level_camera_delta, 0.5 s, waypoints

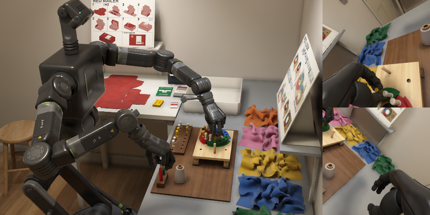R -43 829 1150, 0 100 0, 100 0 -5, 30, tips 15 24 124, 23 69 126, 6 69 125, -10 40 66, -21 39 59. L 194 920 1499, 10 99 -3, -41 7 91, 2, tips 15 -37 124, 23 -51 124, 6 -57 125, -10 -43 56, -22 -42 51. Base. Camera 1039, -2 46 89, 100 5 0

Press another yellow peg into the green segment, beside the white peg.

R499500500500500500499t500500500m500499500r500500500l499500500 L499516502500500500498t500481493i499504498m499513493r500500500l500500500 B500500500
